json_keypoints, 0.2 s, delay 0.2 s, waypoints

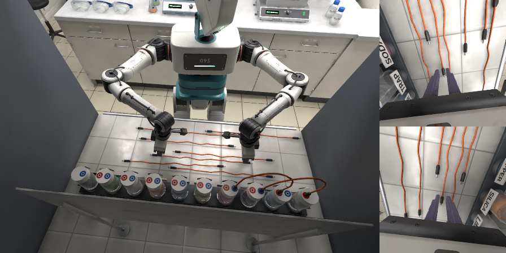R 510 -209 55, -1 -18 -98, 100 -8 0, 21. L 541 196 54, 1 18 -98, -100 8 0, 21. Base. Camera 930 -69 907, -55 0 -83, -1 100 1
{"right": {"points": [511.9, -188.3, 172.9, 489.7, -207.8, 54.8, 531.0, -211.1, 54.9]}, "left": {"points": [539.1, 174.4, 172.1, 519.9, 197.4, 54.1, 561.2, 194.1, 54.0]}, "base": [0.0, 0.0, 0.000]}

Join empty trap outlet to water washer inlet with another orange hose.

{"right": {"points": [509.6, -204.8, 150.3, 487.5, -224.3, 32.2, 528.8, -227.6, 32.3]}, "left": {"points": [539.4, 184.2, 150.1, 520.2, 207.2, 32.1, 561.5, 203.8, 32.0]}}
